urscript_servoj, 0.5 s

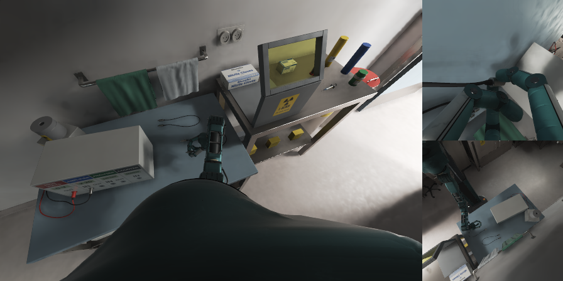R joints 17 23 76 9 -102 -107, 487 4 48, -3 76 -65, -2 65 76, 22, tips 0 29 105, 12 7 150, -12 7 150. Torso joints 713. Base. Camera 96 -15 793, 50 -11 -86, -22 -98 0
servoj([0.2937, 0.4009, 1.3239, 0.1526, -1.7758, -1.8686])
rq_move(217)
set_thumb([0.000, 0.029, 0.105])
set_index([0.012, 0.007, 0.150])
set_middle([-0.012, 0.007, 0.150])
set_torso([0.713])
set_base([0.000, 0.000, 0.0000])

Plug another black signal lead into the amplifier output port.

servoj([0.3407, 0.1161, 1.6399, 0.2925, -1.8751, -1.9757])
rq_move(243)
set_index([-0.005, -0.003, 0.139])
set_middle([0.005, -0.003, 0.139])
set_base([0.000, 0.000, -0.0001])
